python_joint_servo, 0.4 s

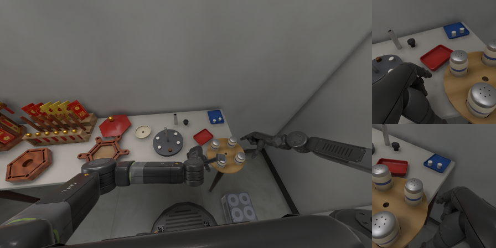R joints 42 80 -80 97 123 -17 -22, 384 -365 39, -7 42 -91, 99 17 0, 67, tips 15 -10 124, 15 101 125, 6 44 75, -10 40 66, -22 39 60. L joints 45 9 -93 104 1 -82 116, 343 -129 39, 7 -41 -91, -99 -16 0, 72, tips 15 12 123, 15 -106 124, 6 -44 75, -10 -40 66, -22 -39 60. Torso joints 347. Base. Head -6 50. Camera 72 -11 654, 63 -6 -77, -10 -99 0
right.servo_j([0.736, 1.399, -1.401, 1.692, 2.154, -0.296, -0.390])
right.gripper.move(0.067)
right.move_thumb(0.015, -0.010, 0.124)
right.move_index(0.015, 0.101, 0.125)
right.move_middle(0.006, 0.044, 0.075)
right.move_ring(-0.010, 0.040, 0.066)
right.move_little(-0.022, 0.039, 0.060)
left.servo_j([0.787, 0.153, -1.624, 1.818, 0.023, -1.425, 2.023])
left.gripper.move(0.072)
left.move_thumb(0.015, 0.012, 0.123)
left.move_index(0.015, -0.106, 0.124)
left.move_middle(0.006, -0.044, 0.075)
left.move_ring(-0.010, -0.040, 0.066)
left.move_little(-0.022, -0.039, 0.060)
torso.move(0.347)
base.move(0.000, 0.000, 0.000)
head.move(-0.100, 0.876)

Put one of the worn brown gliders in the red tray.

right.servo_j([0.927, 1.464, -1.434, 1.885, 1.668, -0.412, 0.104])
right.gripper.move(0.040)
right.move_thumb(0.015, 0.010, 0.124)
right.move_index(0.015, 0.083, 0.126)
right.move_middle(0.006, 0.044, 0.074)
right.move_little(-0.021, 0.039, 0.059)
left.servo_j([0.930, 0.325, -1.588, 2.013, 0.223, -1.395, 1.840])
left.move_index(0.015, -0.105, 0.124)
left.move_little(-0.021, -0.039, 0.060)
torso.move(0.346)
head.move(-0.099, 0.874)
